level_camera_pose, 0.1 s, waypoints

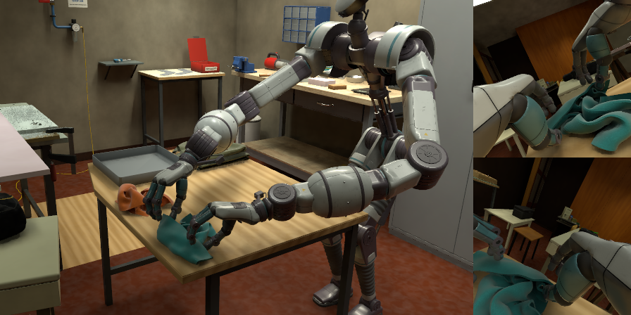R -196 583 1228, -12 94 -33, -72 -31 -62, 32, tips 21 32 153, 30 85 154, 6 84 154. L -83 611 1131, -62 77 -13, 69 62 37, 40, tips 21 -28 153, 30 -88 154, 6 -88 154. Base. Camera 1372, 1 31 95, 100 -3 0
R451646557488594467428469438032t500500500i500500500m500500500 L479653533438577487569562537040t500500500i500500500m500500500 B500500500

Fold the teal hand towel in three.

R451646558488594467428469438024t500504500i500496500m500495500 L479653532438578487570562537040
